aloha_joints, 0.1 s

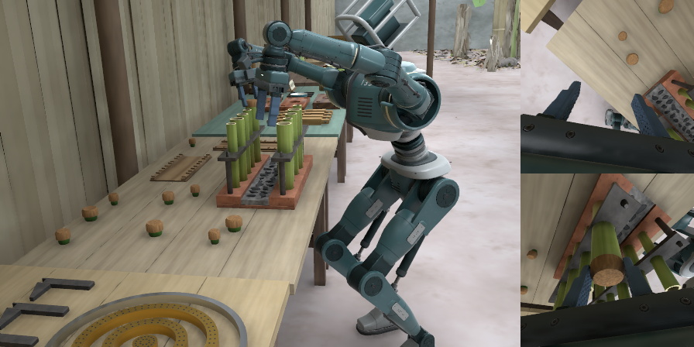R joints 118 59 -99 95 -54 96 -64, 428 -251 1005, -9 35 -93, -97 -26 0, 46. L joints 124 38 -110 48 -72 99 10, 584 379 1075, 18 -2 -98, 3 -100 2, 77. Torso joints 263. Base. Camera 1011 1658 1350, -29 -91 -30, -95 32 -5
[2.165, 0.657, -1.926, 0.830, -1.253, 1.723, 0.170, 0.70, 2.066, 1.028, -1.721, 1.665, -0.946, 1.667, -1.116, 0.42, 0.263, 0.000, 0.000, 0.000]

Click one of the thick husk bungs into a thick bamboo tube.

[2.163, 0.651, -1.926, 0.822, -1.252, 1.724, 0.167, 0.70, 2.059, 1.025, -1.729, 1.669, -0.955, 1.666, -1.114, 0.33, 0.262, 0.000, 0.000, 0.000]
